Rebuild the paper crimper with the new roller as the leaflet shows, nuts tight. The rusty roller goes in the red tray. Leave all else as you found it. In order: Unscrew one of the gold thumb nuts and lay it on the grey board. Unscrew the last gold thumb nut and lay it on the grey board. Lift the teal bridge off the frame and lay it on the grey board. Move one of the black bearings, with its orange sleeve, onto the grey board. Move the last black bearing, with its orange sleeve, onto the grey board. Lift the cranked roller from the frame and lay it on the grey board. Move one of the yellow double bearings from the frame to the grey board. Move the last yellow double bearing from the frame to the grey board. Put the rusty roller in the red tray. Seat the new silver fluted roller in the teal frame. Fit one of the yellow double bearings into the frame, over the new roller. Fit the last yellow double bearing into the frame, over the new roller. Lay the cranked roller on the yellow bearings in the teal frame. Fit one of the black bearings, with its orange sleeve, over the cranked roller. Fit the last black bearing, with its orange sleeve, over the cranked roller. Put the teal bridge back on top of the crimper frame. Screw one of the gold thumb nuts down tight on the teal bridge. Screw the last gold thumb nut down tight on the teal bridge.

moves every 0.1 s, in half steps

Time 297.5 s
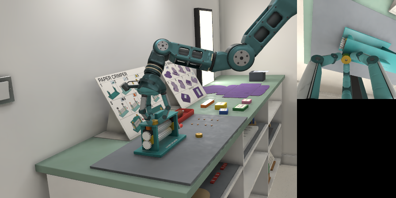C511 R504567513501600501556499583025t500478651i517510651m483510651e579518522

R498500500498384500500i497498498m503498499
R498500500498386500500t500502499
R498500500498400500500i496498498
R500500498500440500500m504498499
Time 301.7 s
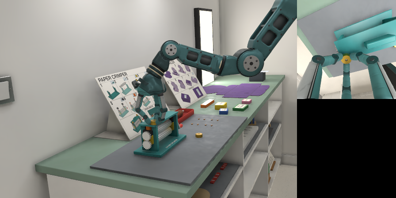C511 R505567512500600499598500520021t500480650i516510651m484509651e586524517

R498500502500488500500t500499500
R498500502500452500500t500498499i501500499m499500499
R498500502500412498500
R500500502500390500500t500499500
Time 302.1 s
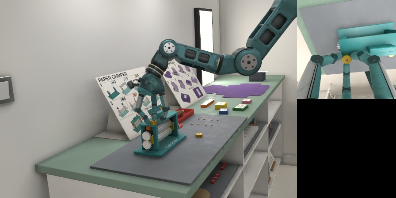C511 R504567512500600500587499550027t500478650i519511651m482510651e584522519

R500500502500386500500t500501500
R500502502498384500500t500502500
R500500500498384500500m502499499
R500500500498384500500
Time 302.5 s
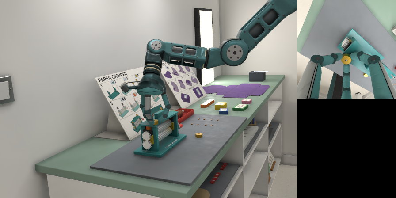C511 R504567513500600501524499597026t500478650i518511651m482511651e574513523

R500500500498392498500
R500498500498430498500
R502498498498472498500t500501500
Rm503498499
